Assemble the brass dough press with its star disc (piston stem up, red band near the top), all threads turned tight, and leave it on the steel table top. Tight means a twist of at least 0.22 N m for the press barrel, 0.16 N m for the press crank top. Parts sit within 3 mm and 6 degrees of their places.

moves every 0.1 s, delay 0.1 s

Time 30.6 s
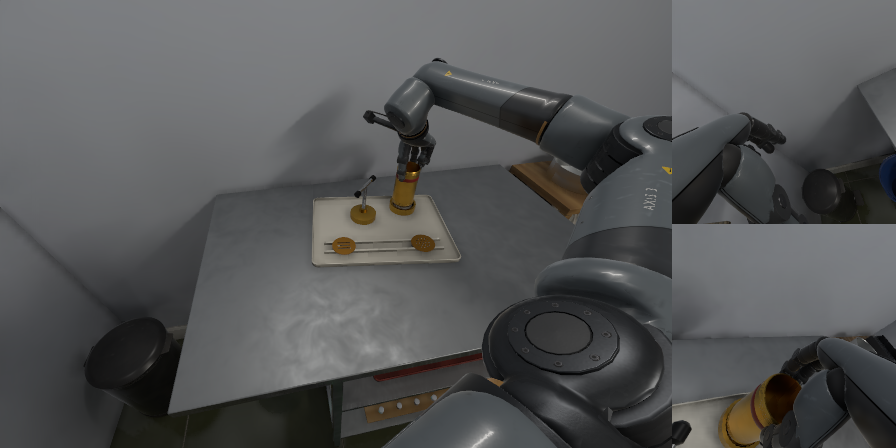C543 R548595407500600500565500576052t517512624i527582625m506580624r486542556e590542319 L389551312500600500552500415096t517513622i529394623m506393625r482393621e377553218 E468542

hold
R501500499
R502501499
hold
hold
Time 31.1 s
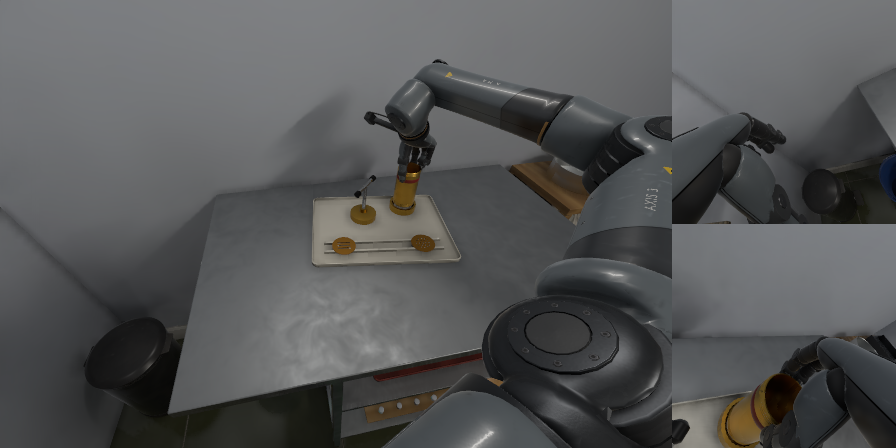C543 R549596407500600500565500576052t517512624i527582625m506580624r486542556e590542319 L389551312500600500552500415096t517513622i529394623m506393625r482393621e377553218 E468542

Rt501527495
hold
R500499500
R500501500
R500502500
R500503500
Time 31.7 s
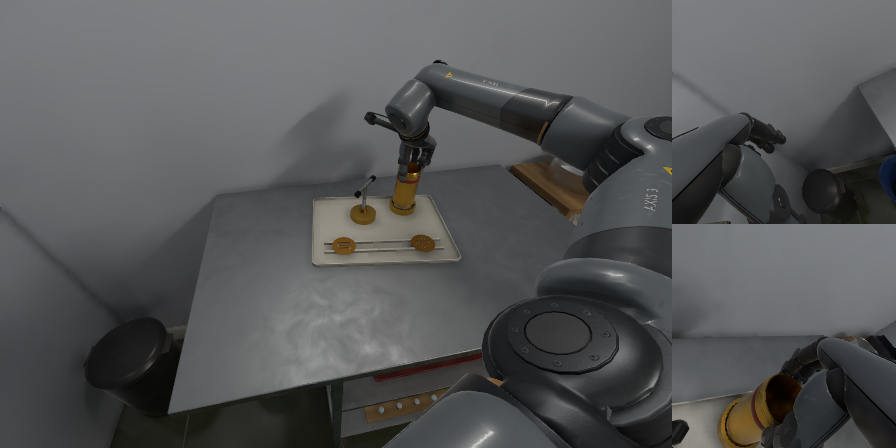C543 R549596407500600500565500576052t516513624i527582625m506581625r486542556e590542319 L389551312500600500552500415096t517513622i529394623m506393625r482393621e377553218 E468542

R500503500
R500503499
R500503499
hold
hold
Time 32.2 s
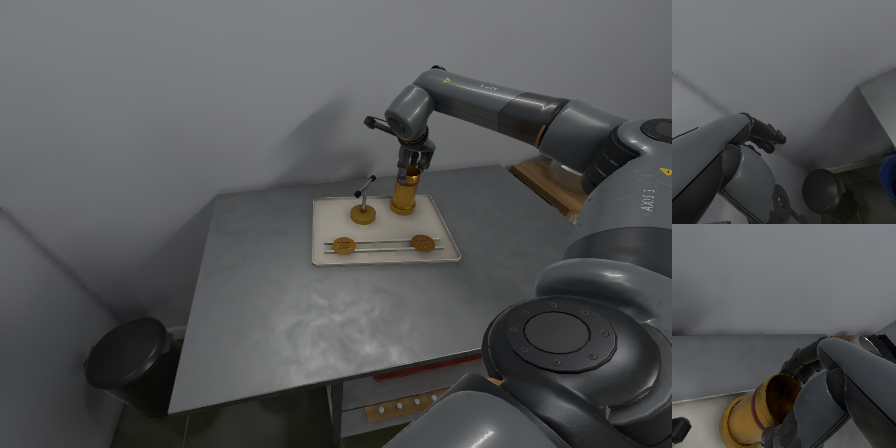C543 R549598407500600500565500576052t516513624i527582625m506581625r486542556e590542319 L389551312500600500552500415096t517513622i529394623m506393625r482393621e377553219 E468542

hold
R500500500500511500500
R500501500500524500500t504526495m500488497
R499501500500536500500
R499501500500547500500
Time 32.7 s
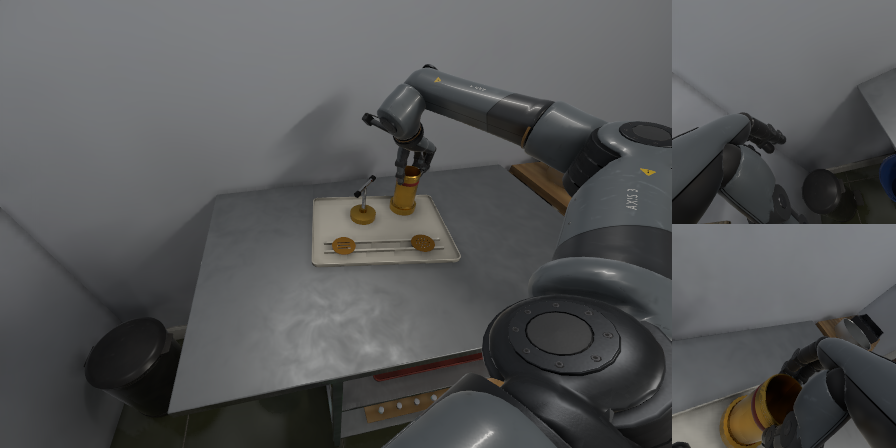C542 R549599407499600500581500559052t516513624i527581625m506580624r486542556e587544322 L389551313500600501552500415096t517513622i529394623m506393625r482393621e376553219 E468542

R499501500500551499500
R499501499500552499500e455508524
R499502499499547499500e455494518
R499502499499541499500e456484513
R500501499500537499500e457486511
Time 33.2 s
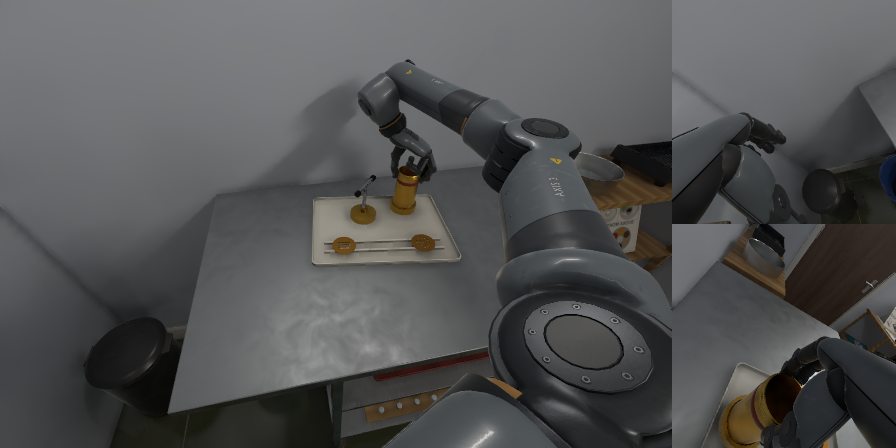C542 R549599407499600500596501473052t517513624i527581625m506580624r486542556e566548334 L389551312500600501552500415096t517513622i529394623m506393625r482393621e377553219 E468542

R501501499500532499500e459492508
R500500501501524499500
R500499502501512500500e481501502
hold
R501499500
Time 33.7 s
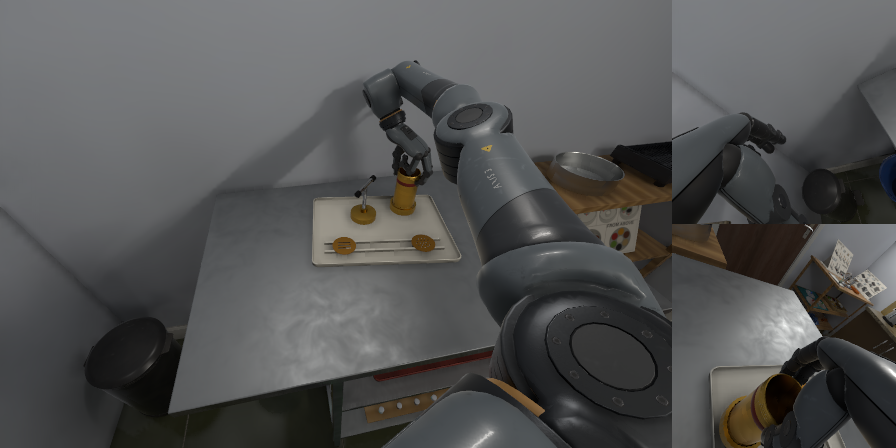C542 R549599407500600500576500436052t516513623i527581625m506580624r486542556e548545338 L389551312500600500552500415096t517513622i529394623m506393625r482393621e377553219 E468542

hold
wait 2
Lr500504501
Lr502523500
Lr505557482
Lr505560457
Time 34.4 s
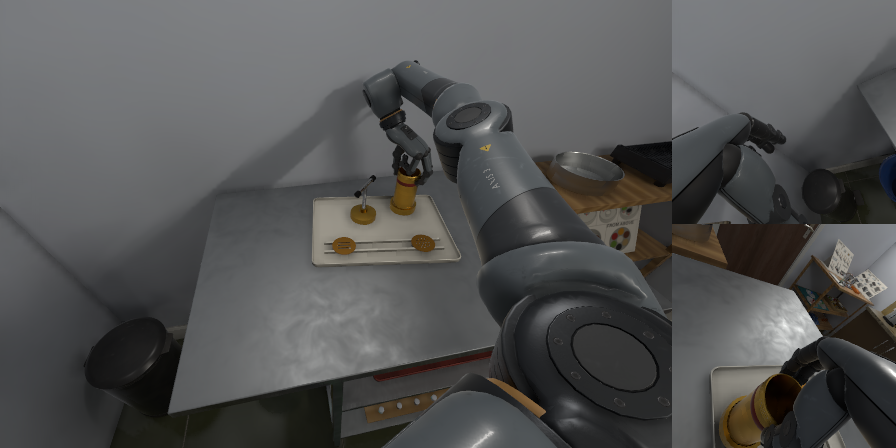C543 R549599407500600500577500436052t517512623i527581625m506580624r486542556e548544338 L389551312500600500552500415096t517513622i529394623m506393625r483400622e377553218 E468542

Lr503541450
hold
hold
Lr500500494
R500497500 Lr500499496
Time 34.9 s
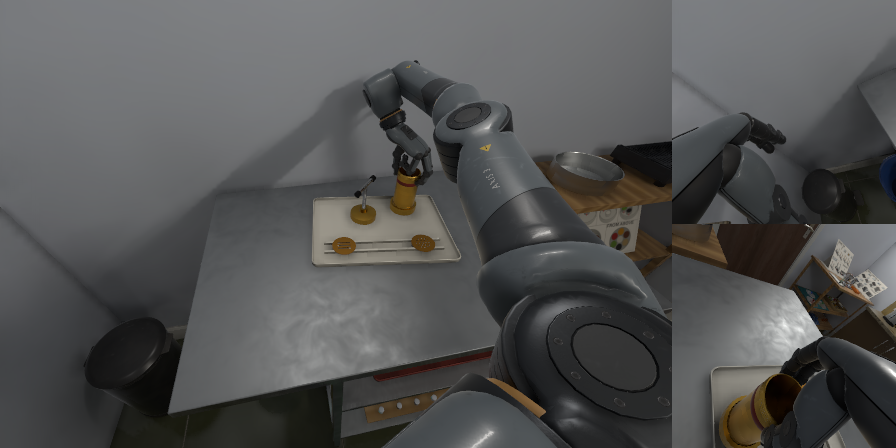C543 R549599407500600500577500436052t517513623i527581625m506580624r486542556e548544338 L389551312500600500552500415096t517513622i529394623m506393625r487461571e377553219 E468542

R500491499
R498484497500497500500e506485497
R493478489500489500500e521472493
R489476481500482500500e532466488 L500500498t500498501i500502501m500502500
R485482473500475500500 L503502499501500499500t500495501i500504501m500505500
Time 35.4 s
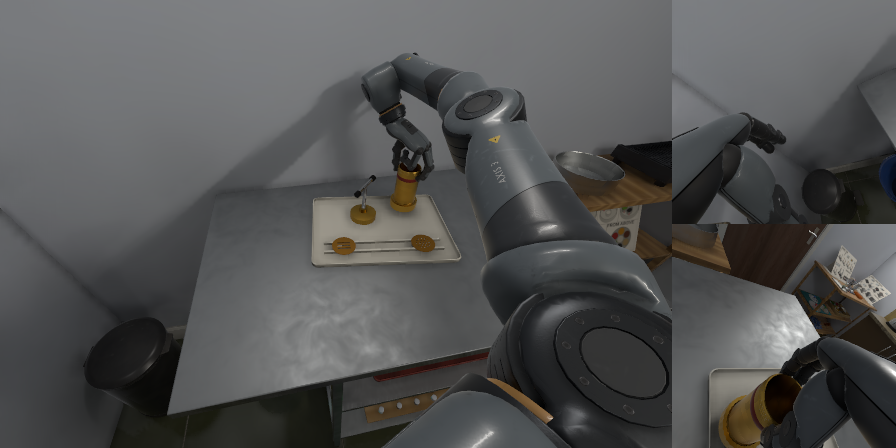C543 R547594405500600500581500441052t517513624i527581625m506580624r486542556e552538336 L389551312500600500552500415096t517513622i529394623m506393625r487460567e377553218 E468542

R481491469500470500500 L507505501501500498500
R478497467500466500500 L511508504502501497500t500496501i500503501m500504500
R472498465499460500500 L519515508504501494500
R466497462499455500500 L528522511505501492500
R461497462499453500500 L535527513506501490500i500501500
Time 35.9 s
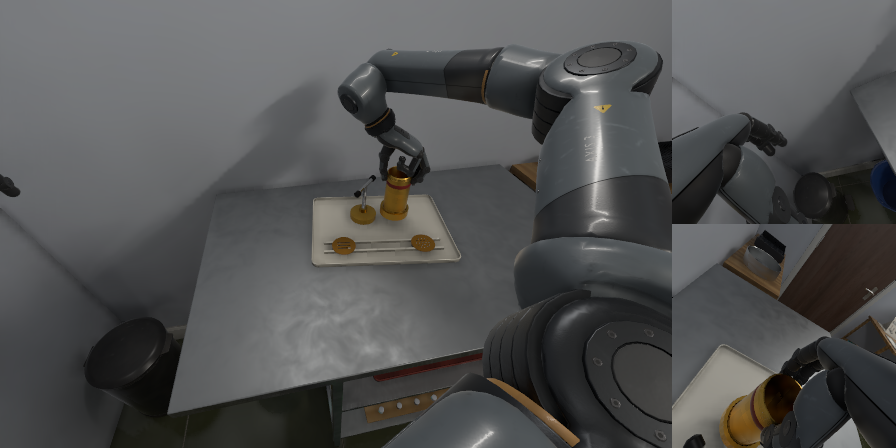C543 R537590389500600501600500497052t517512624i527581625m506580624r486542556e571526327 L394555315506600504551500414093t517507623i529398625m506399625r487460567e377557219 E468542

R459497464499454500500 L539530515507502489500
R457498467499454501500 L540532516507502488500
R456498469499453501500e509494491 L540533516508502488500
R457498469499453500500e508495492 L539535515508502488500
R457497468499454500500e507497493 L537536514508502487500
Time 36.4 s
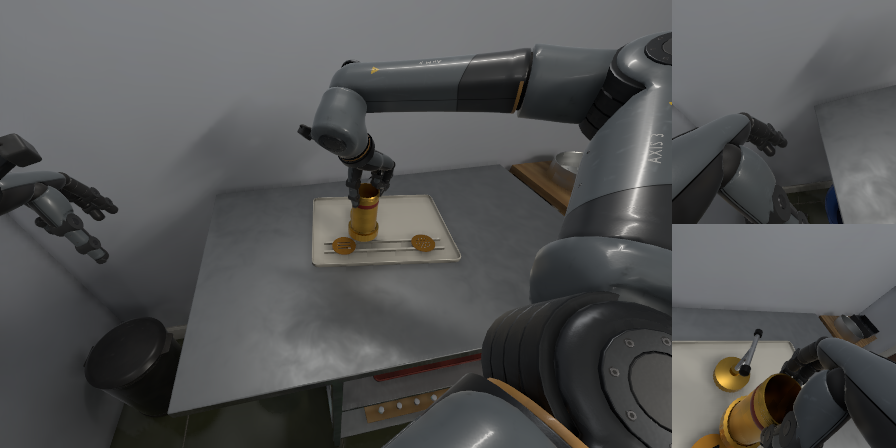C543 R515590371500600500565500576052t517512624i527581625m506580624r486542556e579523321 L415572324526595515549501413091t517507623i529399625m506399625r487460567e379570222 E468542

R457497469499454501500e507499494 L536537513508502487500
R456498470499454501500e505500496 L535539513508502487500
R455498472499453501500e501500499 L535541513508502487500
R453498476499453501500e497500503 L533541512508501487500
R451498480499453501500e491501507 L531541511508501487500
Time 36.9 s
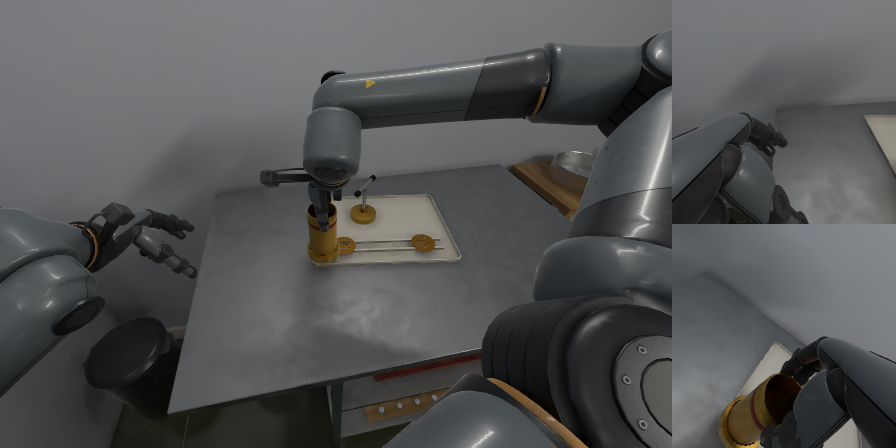C543 R491590354501600500483500599052t517512624i527581625m506580624r486542556e581522319 L435592332548584526546502411091t517507623i529399625m506399625r487460567e386589222 E468542

R450498485499454502500e485502511 L529539511508502488500
R451499488499456502500e479504515 L526533511506501491500
R455502491500461502500e476505516 L521526509504500495500
R471512495500474502500 L516519507502500498500
R487518498499488502500 L511513505
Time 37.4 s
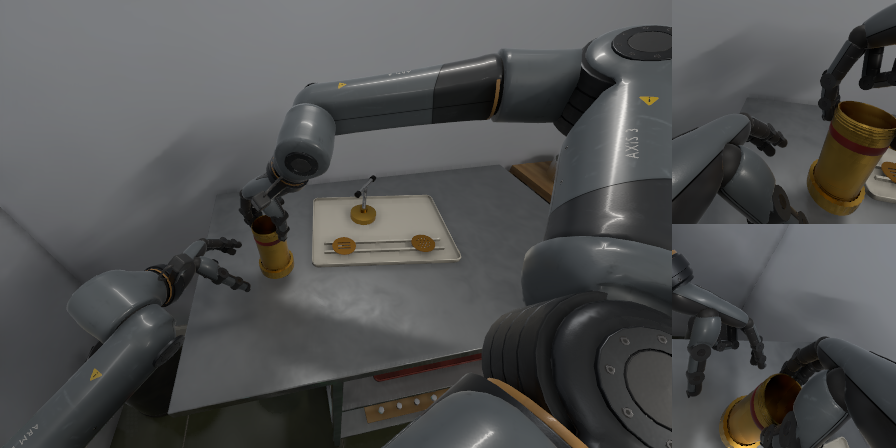C543 R466591345501600500416501554052t517512624i527582625m506580624r486542556e572523326 L450610339563570534544504410091t517507623i529399625m506399625r487460567e398605220 E468542

R497516500499497501500 L506506502
R500510501
R500508500 L500499499
R499506499t501527495m500489498
R500502500
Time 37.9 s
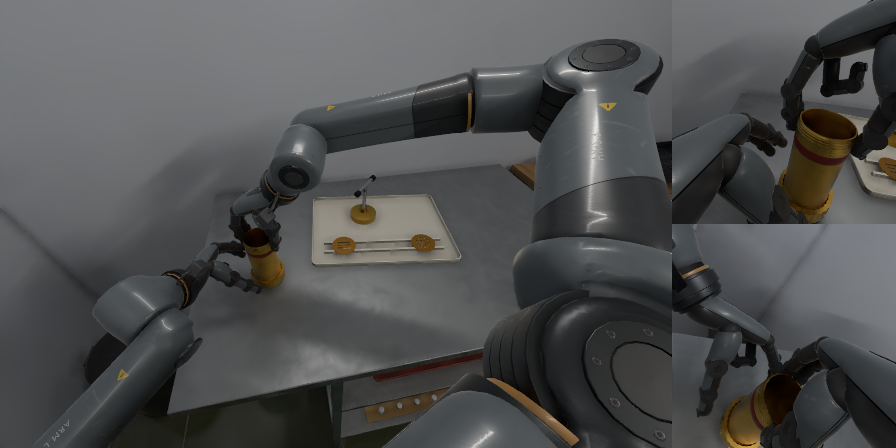C543 R462599345500600500410500544052t517512624i527582625m506580624r486542556e568526329 L453614340563570534544504411091t517507623i529399625m506399625r487460567e400607221 E468542

hold
hold
L500500500
L502504502
L505508505
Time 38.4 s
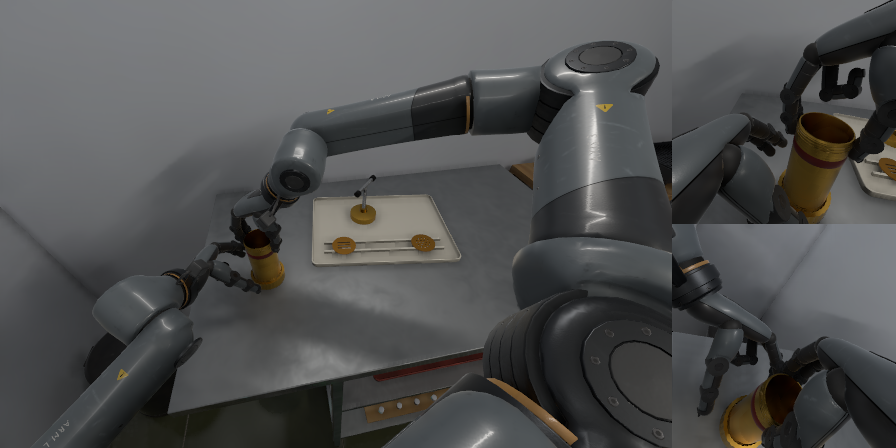C542 R462600345500600500410500544052t515512623i527581625m506580625r486542556e568526329 L453614341563570534545504411091t517507623i529399625m506399625r487460567e400607221 E468542

L507511507
L509513508
Rt504527495 L510513507
L510512505
L508509504
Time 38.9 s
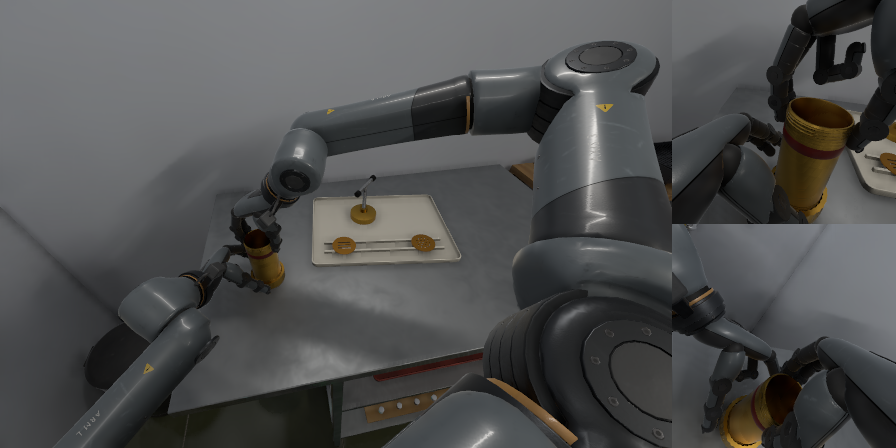C543 R462600345500600500410500544052t515513623i527581625m506580625r486542556e568526329 L457620344563570534544504410091t517507623i529399625m506399625r487460567e404610224 E468542

L506506502
L504505501
L503504501
L502503501
hold
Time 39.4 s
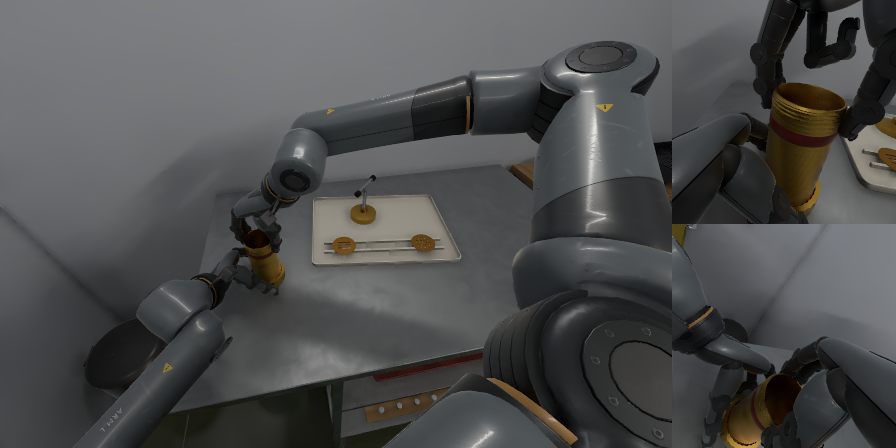C542 R462600345500600500410500544052t516512623i527582625m506580625r486542556e568526329 L460623346563569535545504411091t517507623i529399625m506399624r487460567e407612225 E468542

hold
L500501500499500499500t500494500i500504500m500506500
L500500500
Li500504500
L500500499t500496500i500504500m500506501
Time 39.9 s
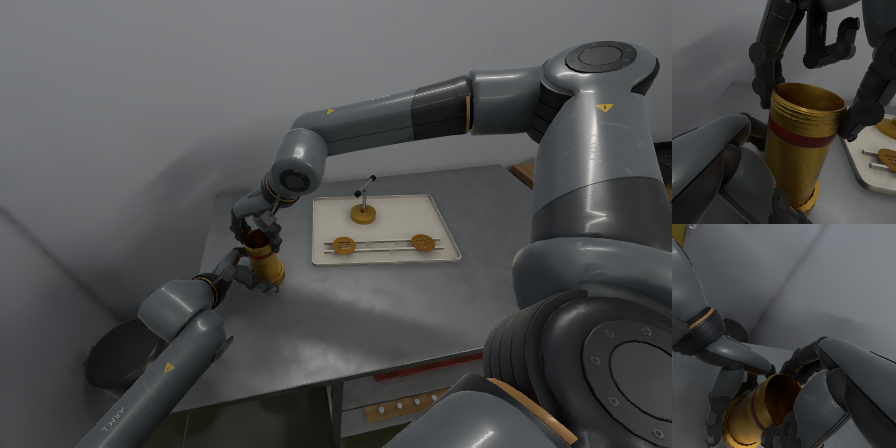C543 R462600345500600500410500544052t516512623i527582625m506580625r486542556e568526329 L460623346563569535545504411082t517502624i528403625m506402624r487460567e408612225 E468542

Lt500495500i500504500m500506501
Lt500495500i500504500
Lt500495500i500504500m500505500
Lt499500500i500504500m500505500
Lt500501500i500504500
Li500504500m500505500
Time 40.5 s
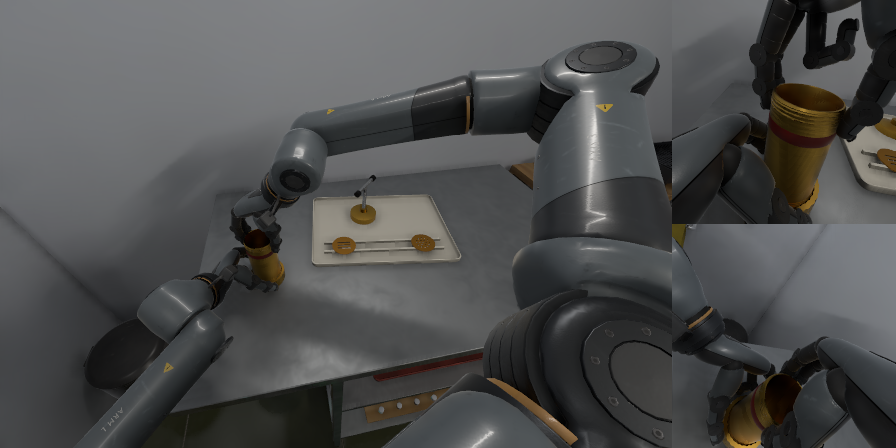C542 R462600345500600500410500544052t516512623i527582625m506580625r486542556e568526329 L460623346563569535545504411072t517497624i527410625m506408625r487460567e407612225 E468542

Li500504500m500505500
Li500499500m500505500
Lt500499500i500499500m500501500
Lt500484500i500506500m500507499r500500498
R500499499500502500500t504531493i499482497m500486496 Lt501470498i499515499m500514498r500500497
R500500499500511500500t505537491i498479497m500483496 Lt502460494i499520498m500520496
R500500499500522499500t505538490i498478496m500483495 Lr500500497
R500500499499533499500 Lt504459492i499516498m500523495r500500497
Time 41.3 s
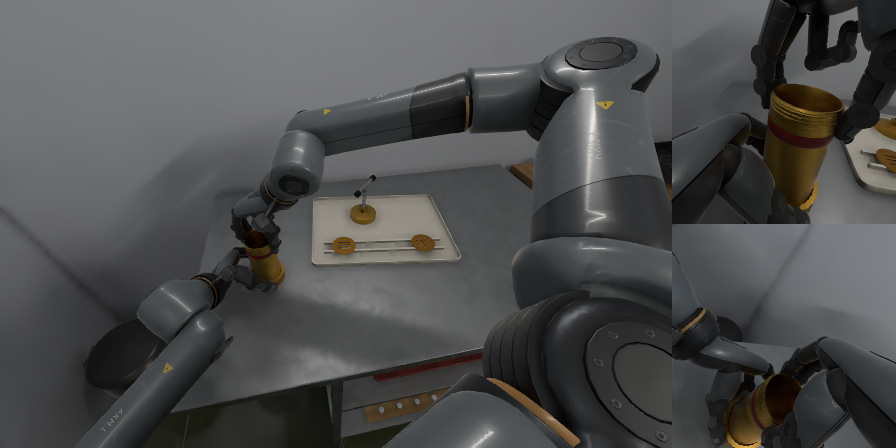C542 R462600345500600500416500554052t516513623i527582625m506580624r486542556e568526329 L460623346563569535545504411063t516494624i527417624m506411624r487460564e407612225 E468542

R499499499500542500500 Lr500500497
R499499499500547500500 Lr500500497
R499499499500551499500t506535491i498479496
R499499500501554499500t506533492i499480497m500485496 Lr500500497
R499500500501554499500t506532493i499481497m500486497
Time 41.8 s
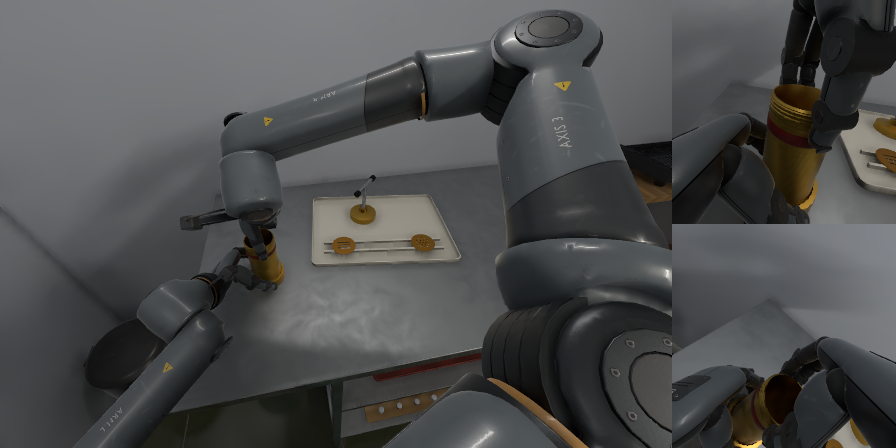C542 R462600345499600499482501598051t515513623i527581625m506580624r486542556e552521331 L460623346564569535544504410063t516494624i527417624m506411624r487460560e407612225 E468542

R499499500500554499500t506530494i499483497
R499500500500555499500m500487497e453507500 Lt505461492r500499499
R499500500500555499500t506529494
R500500500500554499500i499484498e463509496
R500500500500554499500t505528495e467503492 Lr500499499
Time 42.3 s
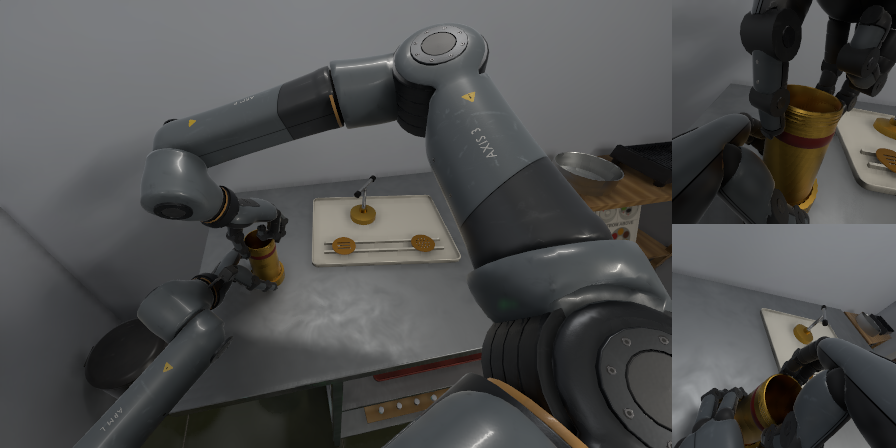C542 R462600345499600500573501568051t516513624i527581625m506580624r486542556e528524333 L460623346564569534544504410063t516493624i527417624m506411624r487459558e407612225 E468542

R500500500501554499500t505530494i499483498e472501492
R500500501501555500500
R500500501500554500500t505531493i499482497
R501500501499554500500t505532493m500486497
R501500501499555500500t506533493
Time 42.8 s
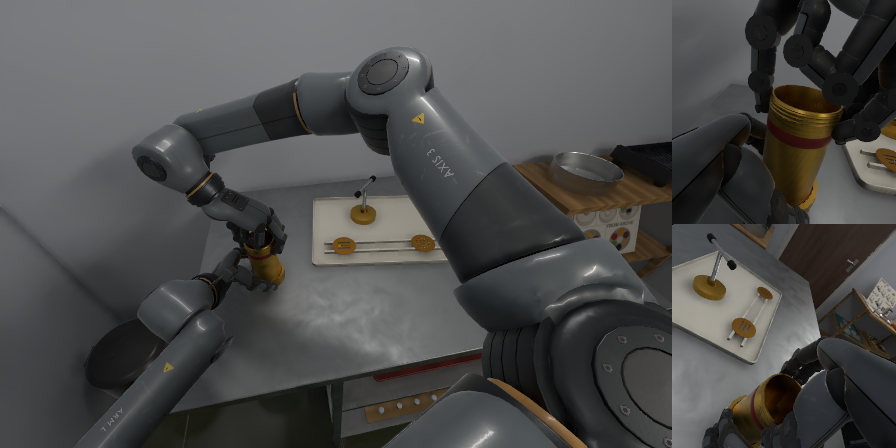C542 R462600345499600501597501475051t516513624i527581625m506580624r486542556e517529331 L460623346564569534544504410063t516493623i527417624m506411624r487458557e407612225 E468542

R501500501500554500500
R502500501500553499500
R502500501500555500500
R502500501499555500500e537503508 Lt506460493m500524496r500499500
R502500501499555500500
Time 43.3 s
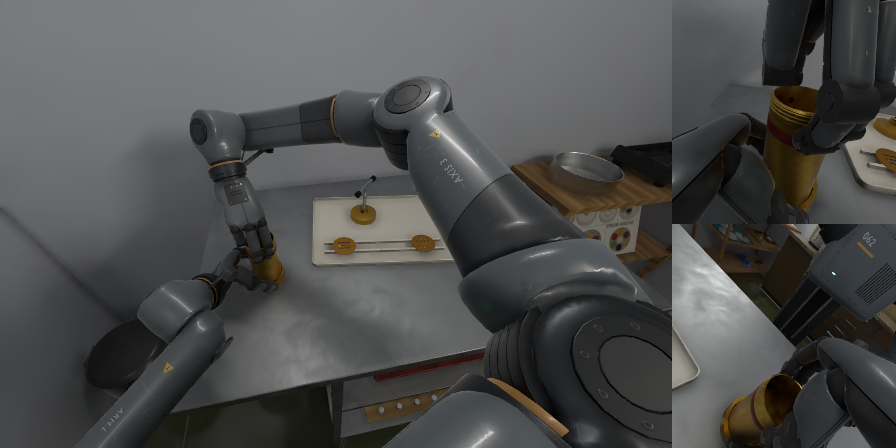C542 R462600345500600501531501405051t516512624i527581625m506579624r486542556e526537336 L461623346564569535544504410063t516494623i527417624m506411624r487458557e407612225 E468542

R502500501500554500500t506532493m500487497
R502500501500554501500
R502501501499554501500e550490495
R502500501499555500500
R502500500500555500500
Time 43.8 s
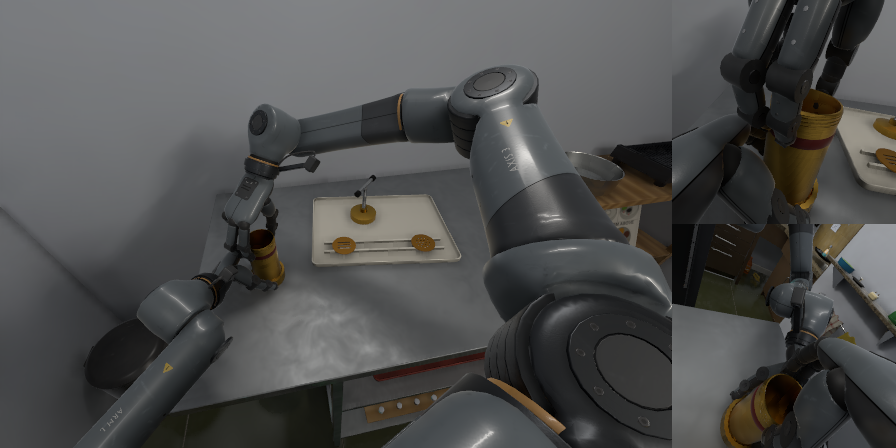C542 R461600345501600500437501422051t516513624i527581625m506580624r486542556e549534336 L460623346564569535544504410063t517494624i527418624m506411624r486457557e407612225 E468542

R502500500500554501500
R502500500500552501500
R502502500500547501500t503516498i499491499m500493499
R501501499500537500500t500499500i500499500m500499500
R501501499500524500500i500501500m500501500e494474490
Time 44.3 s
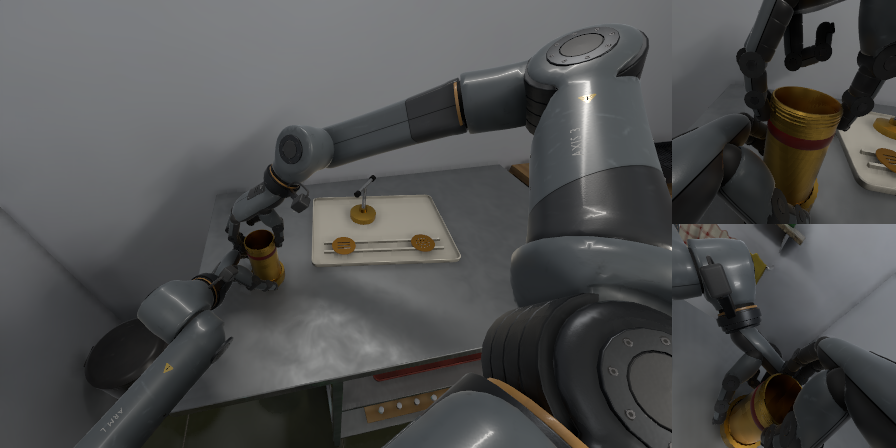C542 R462601346500600500400500503052t516512624i527582625m506580625r486542556e565524329 L460623346563569535544505410063t517494624i527418624m506411624r486457557e407612225 E468542

Rt501498500i500501500m500501500
R501501501500497500500t501499500i500502500m500501500
R501501501500483500500t501498500i500503500m500502500 L500501501499499500500
R500501501500470500500t501492500i501508500m500508500r500499504
R500501501500458499500t500494500m500508500r500498506
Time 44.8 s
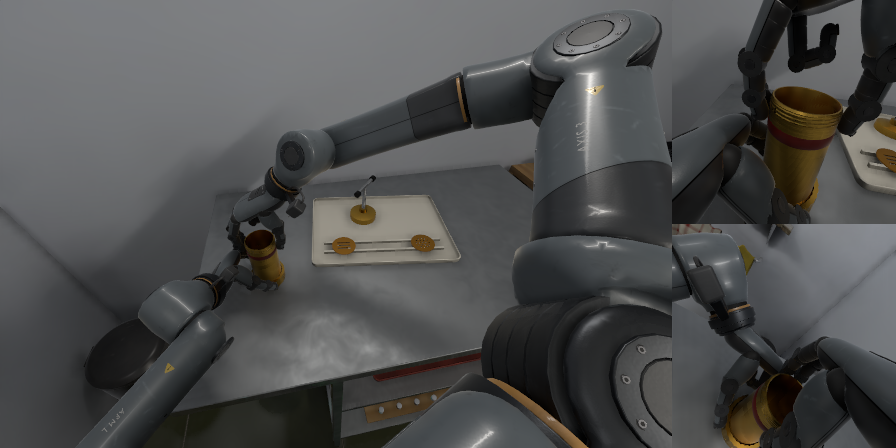C542 R462601345500600500400500500059t516509624i527585625m506584625r486542556e565521328 L460623346563569535545505411063t517494624i527418624m506411624r486457557e407612225 E468542

R499501500499450500500t500497500i500503500m500505500r500498508
R499500500499447500500i500498500m500500499
R499500500500446500500m500498500r500500504e460515513
R499500500500445500500t500501500
R499500500500446500500r500500502 L499501500
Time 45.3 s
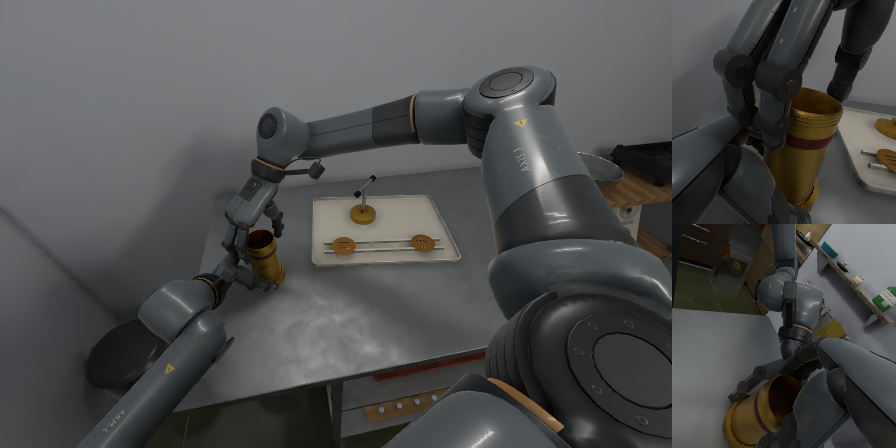C542 R462601345500600500442500419068t517504624i527588625m506589624r487540565e553534336 L460623346563569535545505411063t517494624i527418624m506411624r486457557e408612225 E468542

R499500500500446500500
R499500499500446499500e450503498
R499500499501446499500
R499500500502446499500
R500500501502445499500
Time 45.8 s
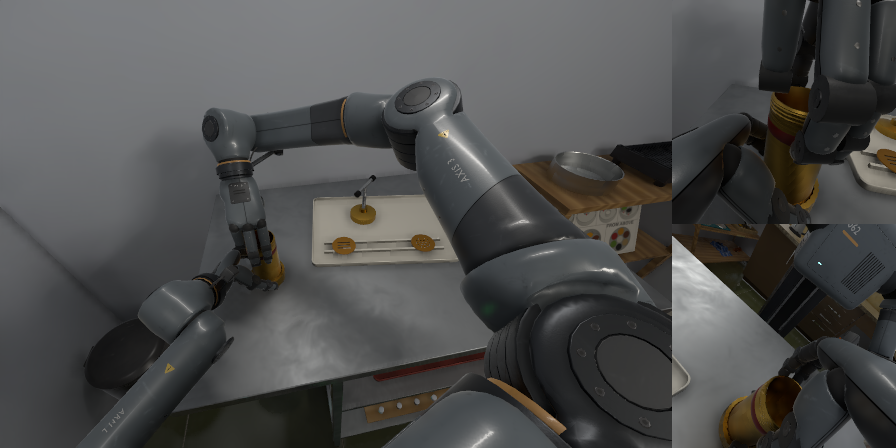C542 R462601345499600499538500408067t517505624i527588625m506588625r487540567e529537337 L460623346563569535545505411063t518494624i527418624m506411625r486457557e408612225 E468542

R500500501502446499500
R499499500502446499500e479476487
R499499501502446499500 Lt503460492
R500499501501445499500e494473489
R500500501501445500500
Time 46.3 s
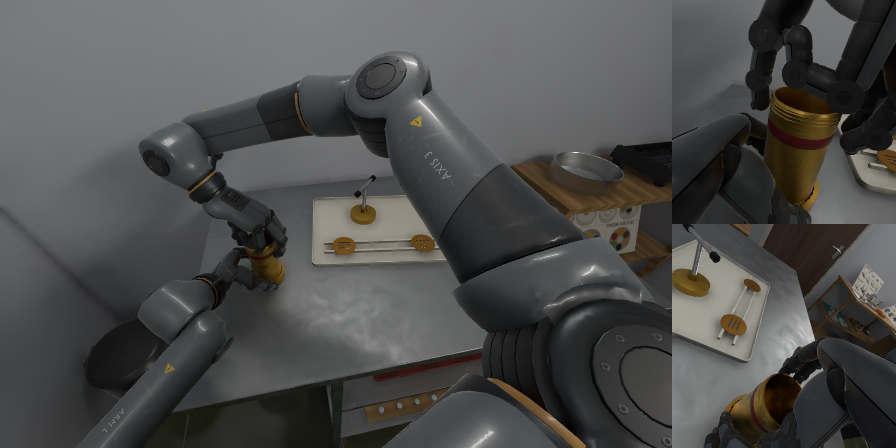C542 R462601345499600499599500484067t517505624i527588625m506588625r487540567e517530331 L460623346563569535545505411063t517494624i527418624m506411625r486457557e408612225 E468542

R500499502501446500500
R500499501501446500500
R500499501501446500500
R500499500500446500500
R500499500500446500500
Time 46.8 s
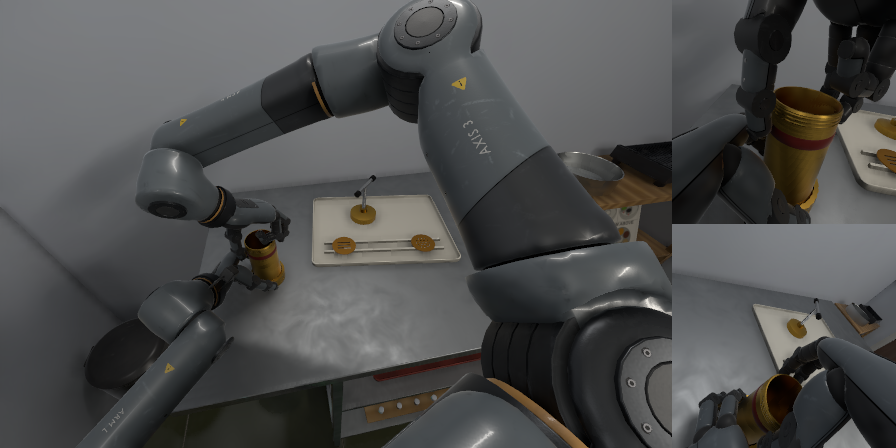C542 R462601345500600500565500576067t517505624i527588625m506588625r487540567e524518329 L460623346563569535545505411063t517494624i527418624m506411625r486457557e408612225 E468542

R500499501500447500500
R500499501500446500500
R501500501499446500500
R501501500499446501500
R501501501499450501500
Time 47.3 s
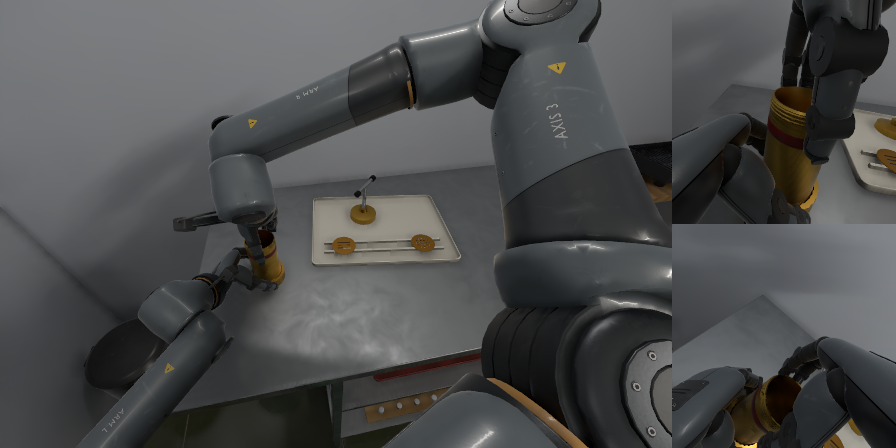C542 R462600345501600500470501595067t517505624i527588625m506588625r487540567e547515329 L460623346563569535545505411063t517494624i527418624m506411625r486457557e407612225 E468542

R501501501499455501500e537511496
R500501501499459501500t500501500i500499500m500499500
R500500502499464501500t500507500i499493500m500493500
R500500503499470501500t500512500i499488500m500488500
R500500502499481501500t500503500i500497500m500496500
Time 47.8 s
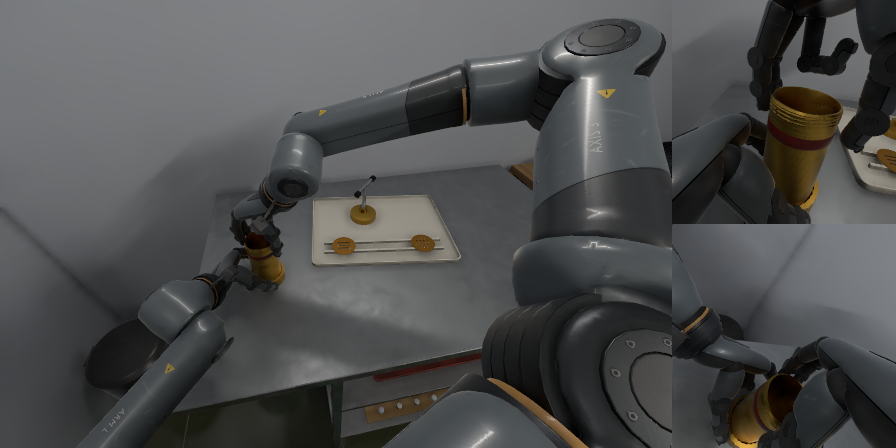C542 R462600345501600500411501546060t517508624i527584625m506585625r487540567e566522328 L460623346563569535545505411063t517494624i527418624m506411625r486457557e407612225 E468542

R500501501499492501500t501509500i500497500m500497499r500500499
Rt501523497i499490499m500491497r500500497
Rt503536492i499482498m500484496
Rr500500497
Rt503537490i498478496m500480495r500500497
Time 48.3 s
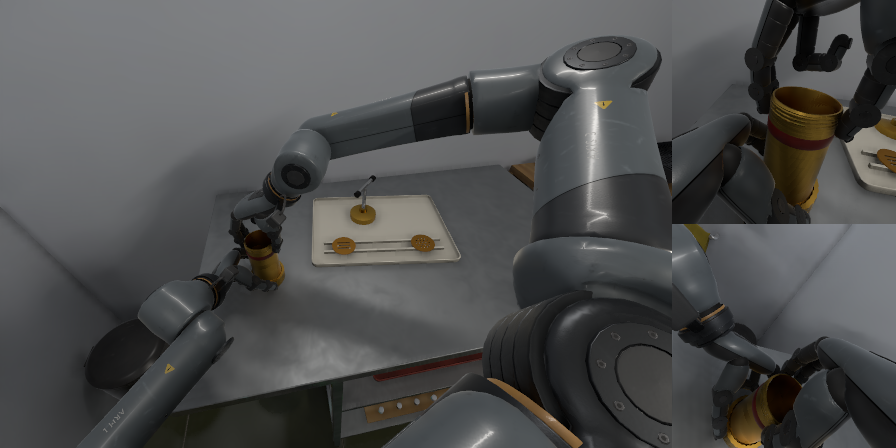C542 R462600345500600500406500534052t517514624i527582625m506582624r487540564e568525329 L460623346563569535545505411063t517494624i527418624m506411625r486457557e407612225 E468542

Rr500500497
R499501502r500500497
Rr500500497
hold
Ri498480497r500501497
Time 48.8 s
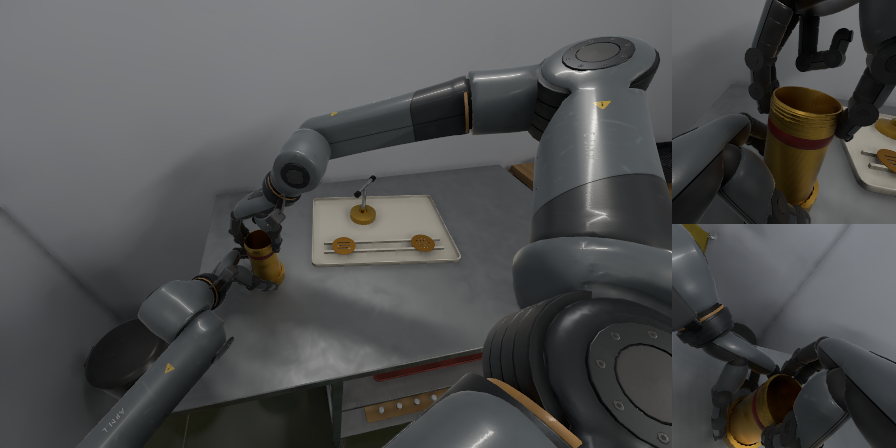C542 R462600345500600500406500534052t516513624i527581624m506581624r487540560e568526329 L460623346563569535545504411063t517494624i527418624m506411625r486457557e407612225 E468542

Rt503536491m500482496
R500502501500503500500
R500502501500513500500t503534491i499481497m500483496r500501499
R500502501500524499500t503534492r500502499
R500502501500532499500t504533492i499482497
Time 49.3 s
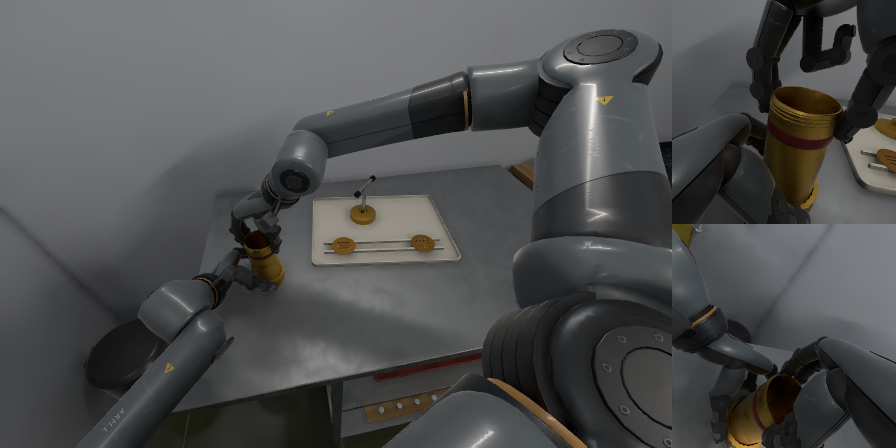C542 R462601345500600499411500546052t515513624i527581624m506581624r487542557e567524329 L460623346563569535545504411063t516494624i527418624m506411625r486457557e407612225 E468542

R500501501500537500500m500483496
R500501502501542500500t506532492e473492504
R500501501501548499500
R500501501500551499500
R500501501500552499500
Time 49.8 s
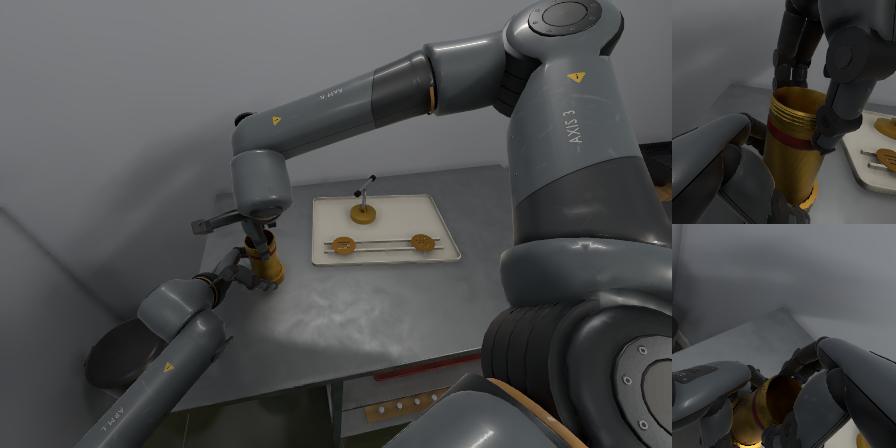C542 R462600345500600499468500595052t516513623i527581624m506581624r486543556e554518330 L460623346563569535545504411063t516494624i527417624m506411625r486457557e407612225 E468542

R500501500501553500500t505534492e449498501
R500501500501552499500
R500501500500552499500e455503496
R500501500500552500500
R500501500500551500500
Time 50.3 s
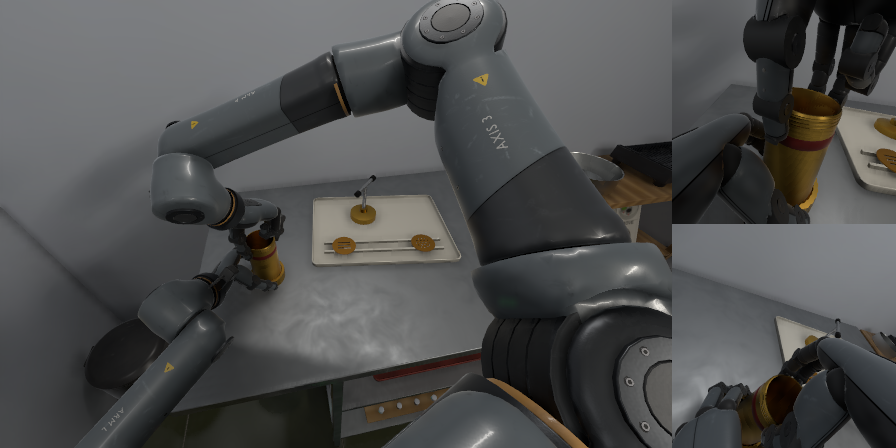C542 R462601346500600500561500579052t516512623i527581624m506581624r486543556e529518330 L460623346563569535544504411063t516494624i527417624m506411625r486457557e407612225 E468542

R500501500500551500500
R500501500500552500500
R501502500500552500500
R501502500500552500500
R501502500500551500500
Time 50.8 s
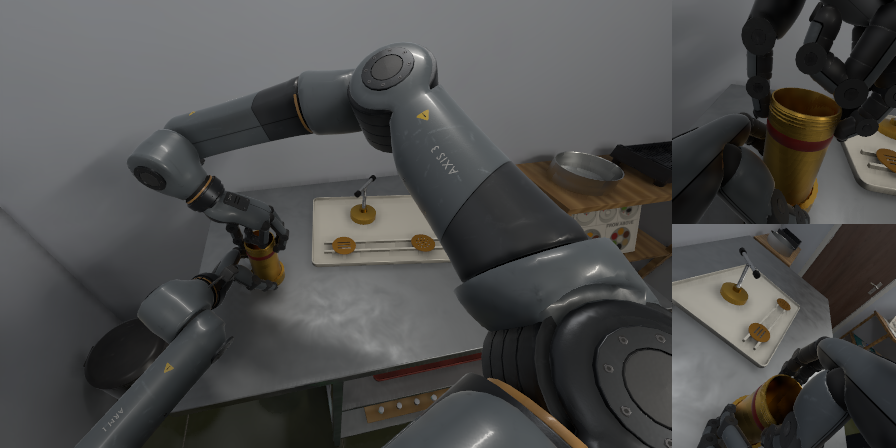C542 R462601346500600500600500495052t516512623i527581624m506580624r486543556e517528331 L460623346563569535544504411063t516494624i527418624m506411625r486457557e407612225 E468542

R501502500500552500500
R501502500500552500500
R501502500500552500500
R501502501500552500500
R501502501500552501500
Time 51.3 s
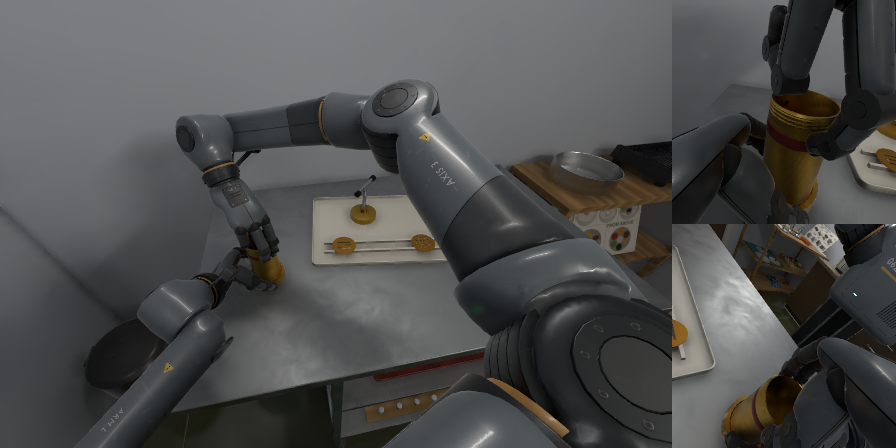C542 R462601346501600501553500415052t516512623i527581624m506580624r486543556e522537335 L460623346563569535544504411063t516494624i527417624m506411625r486457557e407612225 E468542

R501502501500552501500e542498506 Lt506460492i500515499m499524495
R500502501500552501500
R500502501500553500500
R501502501500552501500 Li500516498m499524495
R501502501501552501500
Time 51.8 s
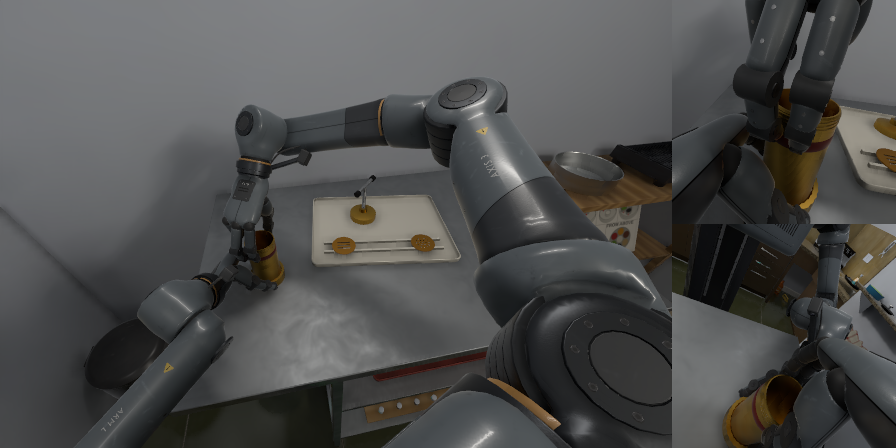C542 R462601346501600500460500408052t516512623i527581624m506581624r486543556e542537338 L460623346563569535544505410063t517494624i527417625m506411625r486457557e407612225 E468542

R501502502501552501500
R501502502501552501500
R501502501501550501500e529478485
R501502501501548501500
R501502502501543501500t504524496i499488499m500489498
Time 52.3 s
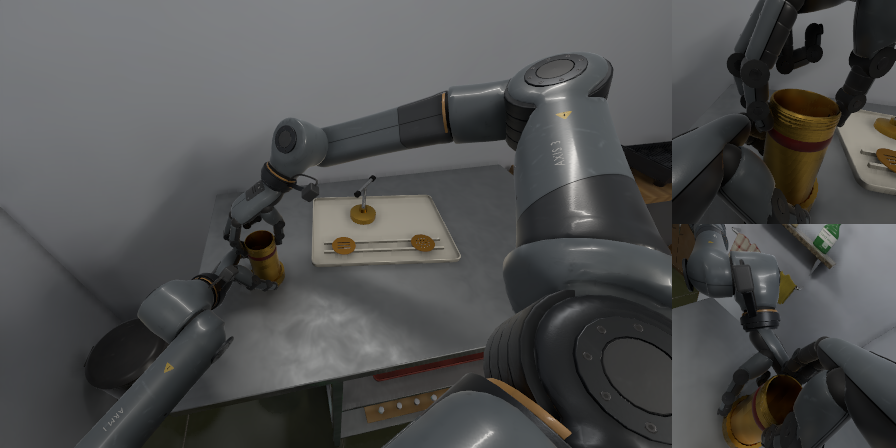C542 R462601346501600499402501479052t516513623i527581624m506581624r486543556e563530332 L460623346563569535544505410063t517494624i527417625m506411625r486457557e407612225 E468542

R501502501501536500500t501507500i500497500m500497500
R500501501501527500500t500499500i500501500m500501500e488465487
R500501501501515500500t500499500i500501500m500501500
R500501500501502500500t501499500i500501500m500502500
R500500500500488500500t501498500i500502500m500502500
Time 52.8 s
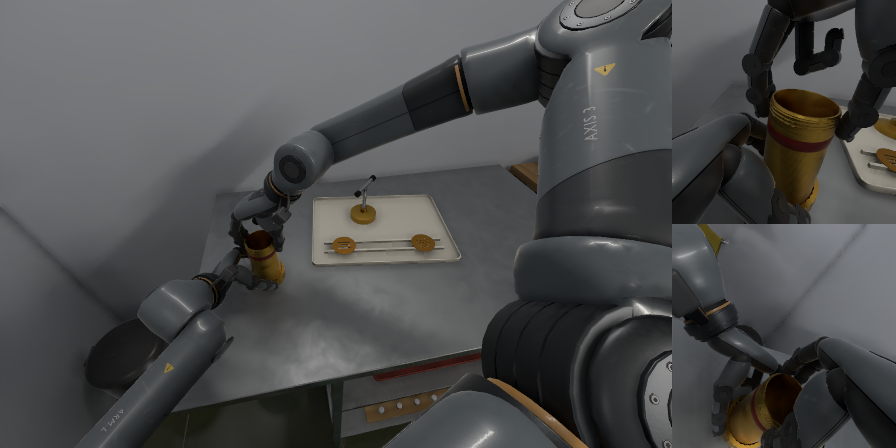C542 R462601346500600499404500528056t515510623i527583624m506582625r486543556e562515326 L460623346563569535544505411063t517494624i527417625m506411625r486457557e407612225 E468542

R500500500500476500500t501493500i501506500m500506500r500499502 Li500516498m499524495
R501501501500467500500t501492500i501508500m500507500r500498506 Lt504461492i500516498m499524495
R500501501500460500500t500496500i501506500m500504500r500497506 Li500516498m499524495
R499500500500455501500i500501500r500498507 Li500516498m499524495
R499500500500450501500t500502500i500498500r500499505 Li500516498m499524495
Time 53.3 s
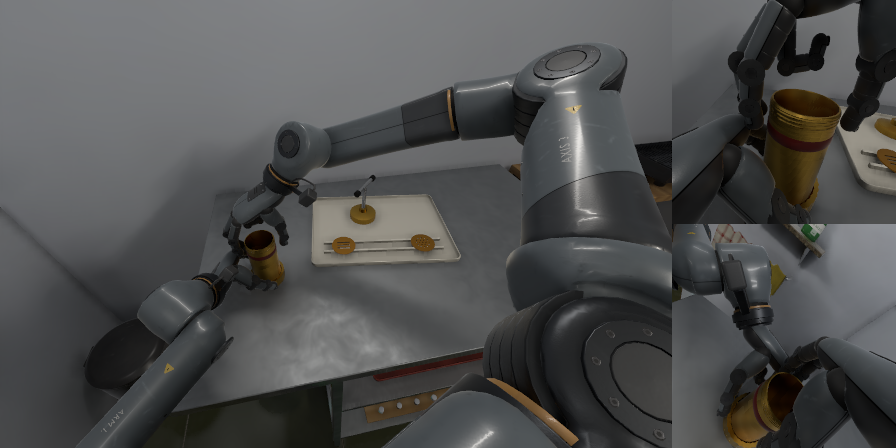C542 R462601346501600500404501472070t517503623i528591624m506589625r487541562e564527331 L460623346563569535545505411063t517494624i527418625m506411625r486457557e407612225 E468542

R499501500499448500500i500497500 Li500515498m499524495
R499501500499447500500r500500502e457511511 Li500515498m499524495
R499500500500447500500 Li500515498m499524495
R499500500501446500500 Li500515499m499523495
R499501500501447499500 Li500515499m499523495
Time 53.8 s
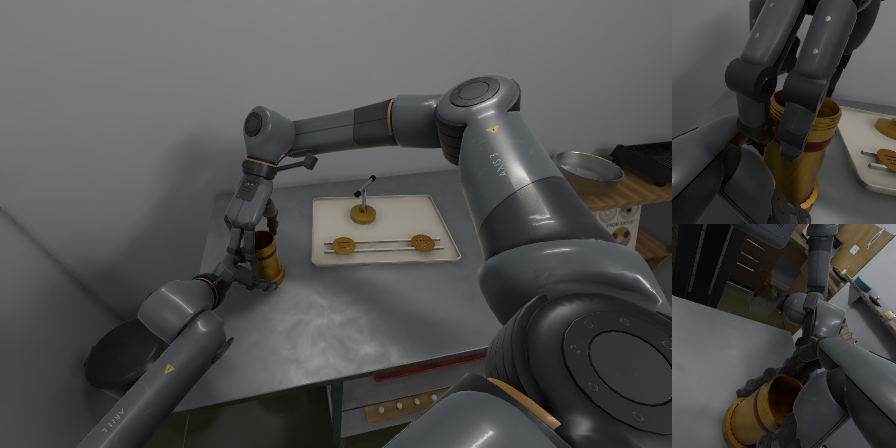C542 R462601346499600499469499405067t517505623i527588624m506589625r487540566e546537337 L460623346563569535545505411063t517494624i527417624m506411625r486457557e408612225 E468542

R499500500501447499500 Li500515499m499524495
R499500500501447499500 Li500516498m499524495
R499500500502446499500 Lt503461492i500516498m499524495
R499500500502447499500e471487489 Li500516498m499524495
R500499501502447499500e476479488 Li500515498m499523495
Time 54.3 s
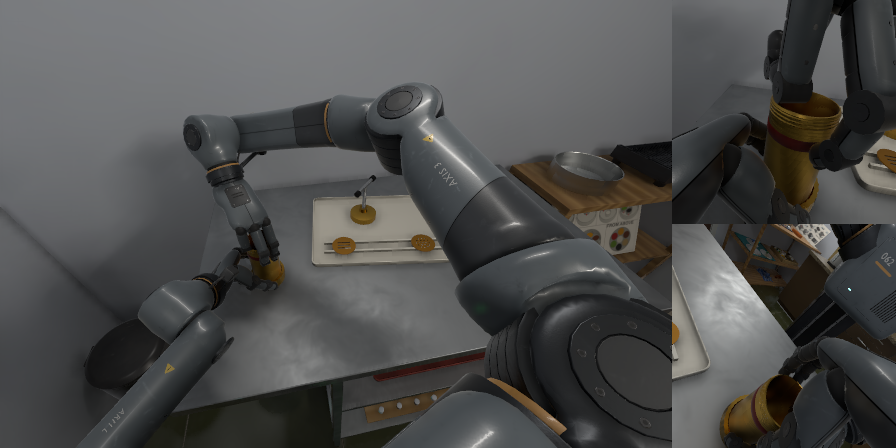C542 R462601345499600499563500422067t517505623i527588624m506589625r487540566e523538336 L460623346563569535545505411063t517494624i527418625m506411625r486457557e408612225 E468542

R500499501502446499500e482474487 Li500515498m499523495
R500499501502446500500 Li500515498m499524495
R500499501502446500500 Li500515499m499524495
R500499502501447500500 Li500515499m499524495
R500499502501447500500e512476495 Li500515499m499523495
